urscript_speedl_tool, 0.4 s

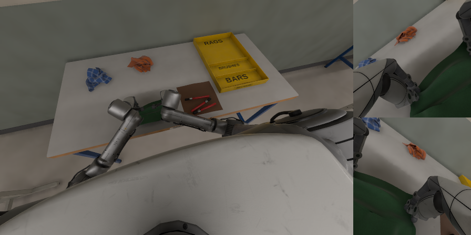R -73 646 411, -4 100 1, -24 -2 97, 0, tips 19 51 133, 27 55 136, 5 35 125, -11 44 65. L -249 645 368, 3 100 3, 24 2 -97, 0, tips 17 -41 135, 26 -52 135, 6 -51 134, -11 -45 62. Base. Camera 1462, 0 90 44, 100 0 0

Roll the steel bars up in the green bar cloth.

speedl(in_tool([-0.001, -0.004, -0.017, -0.06, 0.00, 0.00]), a=5) # right
rq_move(255) # right
set_thumb([0.000, 0.000, 0.000]) # right
set_index([0.000, 0.000, 0.000]) # right
set_middle([0.000, 0.000, 0.000]) # right
set_ring([0.000, 0.003, -0.007]) # right
speedl(in_tool([0.000, 0.004, -0.018, 0.04, -0.01, 0.00]), a=5) # left
rq_move(255) # left
set_thumb([0.000, 0.000, 0.000]) # left
set_index([0.000, 0.000, 0.000]) # left
set_middle([0.000, 0.000, 0.000]) # left
set_ring([0.000, -0.004, -0.003]) # left
set_base([0.000, 0.000, 0.000])
